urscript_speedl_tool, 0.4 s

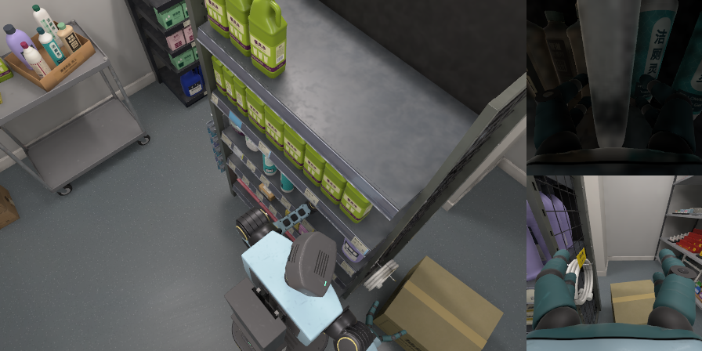R 423 1550 218, 77 0 64, 64 0 -77, 112, tips 19 -67 131, 19 67 130, -19 67 130, -19 -67 131. L 297 1560 870, 58 0 81, 81 0 -58, 66, tips 18 41 131, 19 -41 132, -19 -41 131, -19 41 131. Base. Camera 1655, -3 88 48, 100 3 0

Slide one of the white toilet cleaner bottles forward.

speedl(in_tool([0.000, 0.000, 0.000, 0.00, 0.00, 0.00]), a=5) # right
rq_move(0) # right
set_thumb([0.000, 0.000, 0.000]) # right
set_index([0.000, 0.000, 0.000]) # right
set_middle([0.000, 0.000, 0.000]) # right
set_ring([0.000, 0.000, 0.000]) # right
speedl(in_tool([0.001, 0.000, 0.003, 0.00, 0.00, 0.00]), a=5) # left
rq_move(119) # left
set_thumb([0.000, -0.016, 0.000]) # left
set_index([0.000, 0.013, 0.000]) # left
set_middle([0.000, 0.015, -0.001]) # left
set_ring([0.000, -0.016, 0.000]) # left
set_base([0.000, 0.000, 0.000])
